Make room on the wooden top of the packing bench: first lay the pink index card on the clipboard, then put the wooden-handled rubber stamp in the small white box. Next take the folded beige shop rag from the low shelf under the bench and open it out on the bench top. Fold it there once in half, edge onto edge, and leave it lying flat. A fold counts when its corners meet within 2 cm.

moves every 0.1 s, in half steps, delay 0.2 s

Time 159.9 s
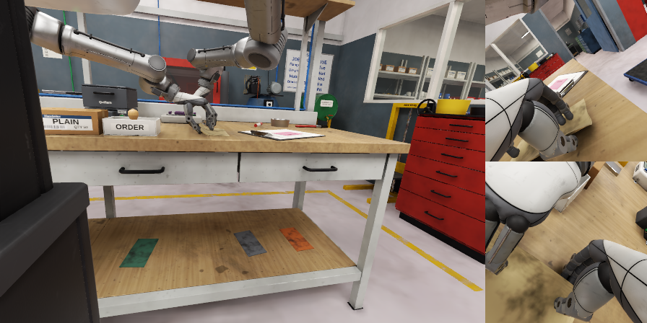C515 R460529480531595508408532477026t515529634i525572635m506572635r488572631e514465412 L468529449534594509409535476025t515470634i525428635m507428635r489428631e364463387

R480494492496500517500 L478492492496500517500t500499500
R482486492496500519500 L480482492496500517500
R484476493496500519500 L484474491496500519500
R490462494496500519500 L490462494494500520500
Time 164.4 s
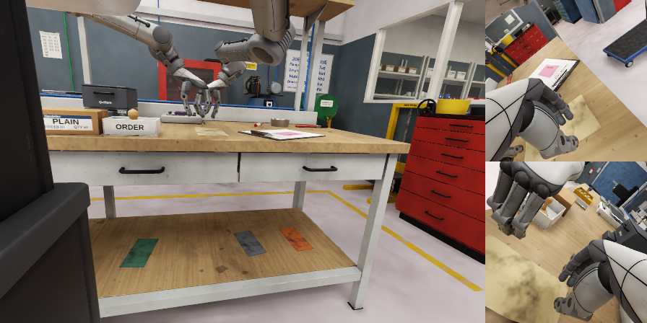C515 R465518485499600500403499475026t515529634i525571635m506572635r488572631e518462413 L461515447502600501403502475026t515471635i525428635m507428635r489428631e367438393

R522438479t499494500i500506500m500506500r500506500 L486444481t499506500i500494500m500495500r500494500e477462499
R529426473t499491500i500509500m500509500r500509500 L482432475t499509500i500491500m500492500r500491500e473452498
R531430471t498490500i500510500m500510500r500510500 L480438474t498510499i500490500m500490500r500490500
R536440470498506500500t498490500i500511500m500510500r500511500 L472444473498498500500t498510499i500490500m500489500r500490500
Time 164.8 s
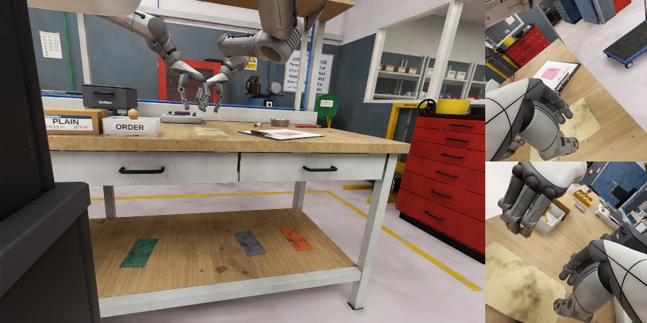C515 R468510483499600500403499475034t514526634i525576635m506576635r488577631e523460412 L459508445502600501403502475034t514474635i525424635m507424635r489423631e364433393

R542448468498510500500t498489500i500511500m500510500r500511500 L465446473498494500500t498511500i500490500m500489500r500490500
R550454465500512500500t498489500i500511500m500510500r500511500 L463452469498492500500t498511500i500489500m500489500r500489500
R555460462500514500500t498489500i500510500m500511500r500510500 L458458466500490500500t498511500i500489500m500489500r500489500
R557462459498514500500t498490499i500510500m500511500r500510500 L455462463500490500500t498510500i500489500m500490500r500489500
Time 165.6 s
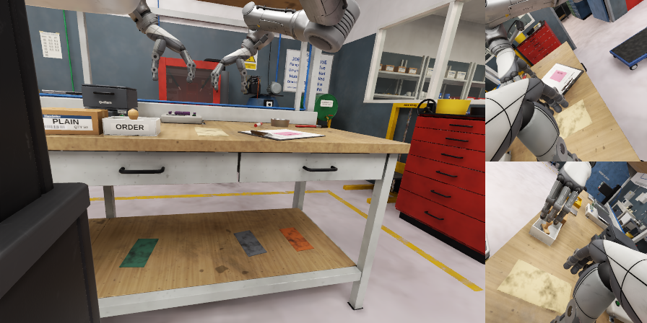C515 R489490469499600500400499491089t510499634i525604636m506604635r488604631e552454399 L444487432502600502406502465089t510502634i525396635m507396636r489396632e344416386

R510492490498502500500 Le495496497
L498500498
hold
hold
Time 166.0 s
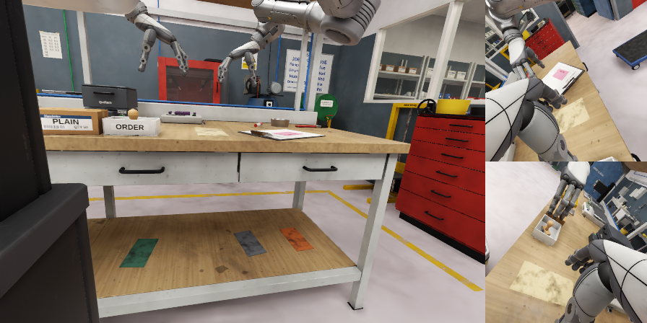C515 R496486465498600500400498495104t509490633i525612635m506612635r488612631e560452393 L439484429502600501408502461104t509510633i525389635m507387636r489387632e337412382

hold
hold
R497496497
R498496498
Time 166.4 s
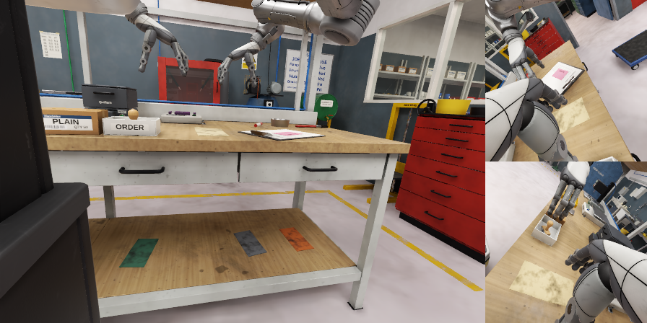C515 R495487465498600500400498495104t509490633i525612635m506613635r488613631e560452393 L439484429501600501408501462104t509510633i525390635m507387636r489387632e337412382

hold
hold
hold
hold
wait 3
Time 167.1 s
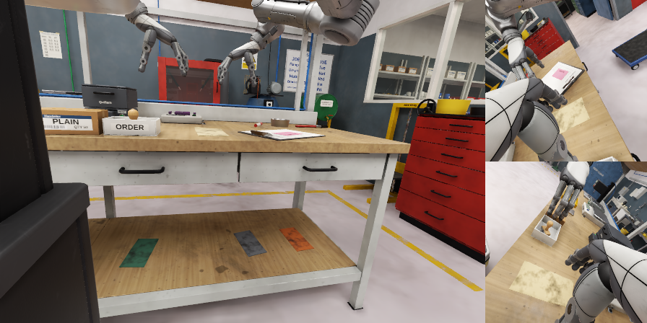C515 R495486465498600500400498495104t509490633i525612635m506613635r488613631e560451393 L439484429501600501408501462104t509510633i525390635m507387636r489387632e337412382

hold
hold
hold
hold
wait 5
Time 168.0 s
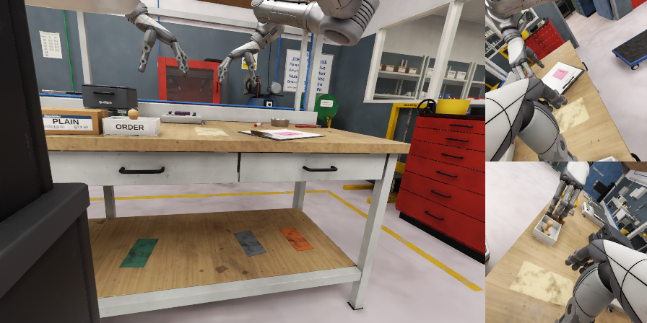C515 R495486465498600500400498495104t509490633i525612635m506613635r488613631e560451393 L439484429501600501408501462104t509510633i525390635m507387636r489387632e337412382

done
